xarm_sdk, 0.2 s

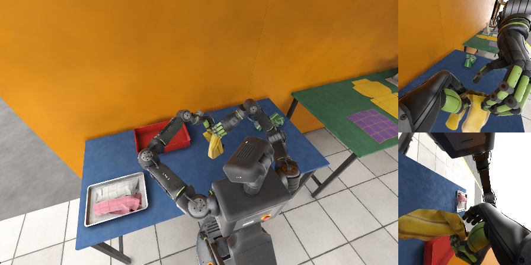R 426 -34 1100, 50 45 -74, -66 75 2, 52, tips 15 13 125, 21 81 125, 4 80 125, -13 81 122, -27 83 109. L 463 -18 1070, -50 -42 -76, -65 76 1, 0, tips 16 -35 125, 21 -49 125, 6 -47 126, -12 -47 122, -28 -49 109. Base. Camera -243 296 1909, 64 -20 -74, -31 -95 -2
right.set_servo_cartesian([426.0, -34.2, 1100.0, 178.6, 42.1, -139.7])
right.set_gripper_position(463)
right.move_thumb(14.8, 13.3, 124.5)
right.move_index(21.1, 80.6, 125.4)
right.move_middle(4.1, 80.4, 125.0)
right.move_ring(-13.0, 81.0, 121.7)
right.move_little(-27.1, 83.0, 108.7)
left.set_servo_cartesian([462.7, -18.0, 1069.6, 179.5, -40.5, -138.9])
left.set_gripper_position(0)
left.move_thumb(15.5, -35.4, 124.6)
left.move_index(21.1, -49.2, 125.3)
left.move_middle(5.6, -47.3, 125.9)
left.move_ring(-12.2, -46.9, 121.8)
left.move_little(-27.8, -48.7, 109.1)
base.move(0.0, 0.0, 0.0)

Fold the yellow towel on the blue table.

right.set_servo_cartesian([426.0, -34.1, 1099.9, 178.7, 42.1, -139.7])
right.move_thumb(14.6, 12.8, 124.6)
right.move_index(20.7, 81.2, 125.0)
right.move_middle(4.0, 80.3, 125.1)
right.move_ring(-13.0, 81.1, 121.6)
right.move_little(-27.0, 83.1, 108.7)
left.set_servo_cartesian([462.7, -18.0, 1069.7, 179.5, -40.6, -138.9])
left.move_thumb(19.4, -70.8, 106.8)
left.move_index(18.3, -29.3, 115.5)
left.move_middle(5.1, -37.0, 120.1)
left.move_ring(-12.1, -46.8, 121.7)
left.move_little(-27.7, -48.7, 109.1)
base.move(0.1, -0.2, 0.0)
